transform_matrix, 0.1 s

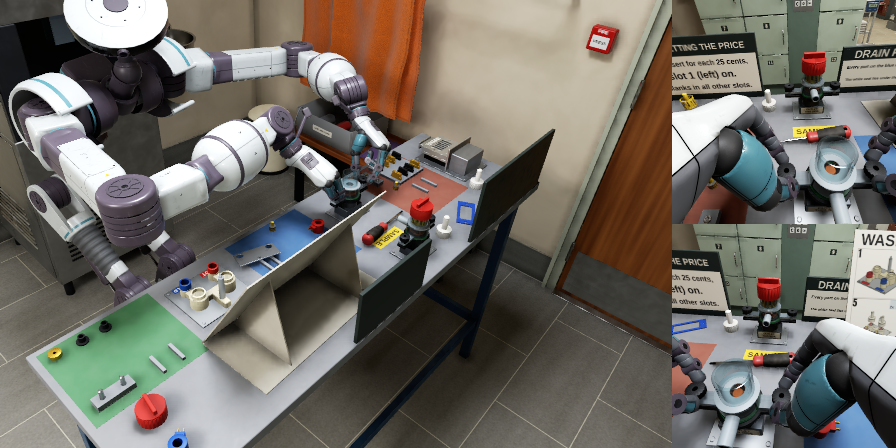R 742 125 97, 20 44 -88, 91 -42 0, 9, tips 22 37 153, 23 77 155, 9 56 79. L 770 253 97, 1 -46 -89, -100 -4 0, 8, tips 23 -38 153, 23 -79 155, 9 -55 79. Base. Camera 1272 -976 915, -34 72 -60, 88 47 6
right matrix: 0.367 0.909 0.196 0.742 0.797 -0.416 0.438 0.125 0.480 -0.004 -0.877 0.097; gripper: 0.009; thumb: 0.022 0.037 0.153; index: 0.023 0.077 0.155; middle: 0.009 0.056 0.079
left matrix: 0.034 -0.999 0.014 0.770 -0.887 -0.037 -0.461 0.253 0.461 0.004 -0.887 0.097; gripper: 0.008; thumb: 0.023 -0.038 0.153; index: 0.023 -0.079 0.155; middle: 0.009 -0.055 0.079
base: 0.000 0.000 0.000

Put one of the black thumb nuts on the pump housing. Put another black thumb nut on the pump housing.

right matrix: 0.509 0.818 0.267 0.742 0.722 -0.575 0.386 0.125 0.469 -0.004 -0.883 0.096; gripper: 0.000; thumb: 0.024 0.051 0.149; index: 0.025 0.063 0.150; middle: 0.009 0.056 0.078
left matrix: -0.174 -0.980 -0.093 0.771 -0.866 0.198 -0.459 0.253 0.469 0.000 -0.883 0.096; gripper: 0.000; thumb: 0.023 -0.049 0.150; index: 0.025 -0.066 0.152; middle: 0.009 -0.056 0.078
